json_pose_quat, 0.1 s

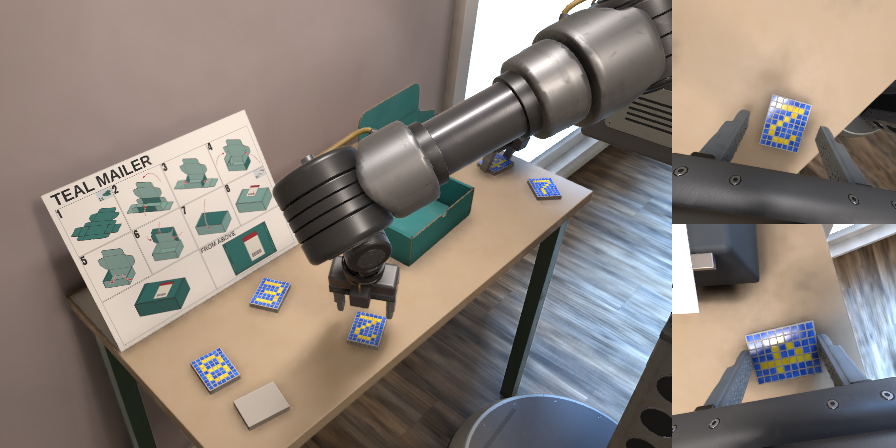R 450 -298 17, 25 -6 -97, -21 -98 0, 73. L 362 342 61, 12 -24 -96, -89 -46 0, 77. Camera -104 973 875, 51 -60 -62, -76 -65 0
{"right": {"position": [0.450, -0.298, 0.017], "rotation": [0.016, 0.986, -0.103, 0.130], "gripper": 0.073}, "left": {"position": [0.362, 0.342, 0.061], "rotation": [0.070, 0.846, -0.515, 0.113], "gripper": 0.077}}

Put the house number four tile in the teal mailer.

{"right": {"position": [0.449, -0.296, 0.035], "rotation": [0.012, 0.987, -0.094, 0.127], "gripper": 0.063}}
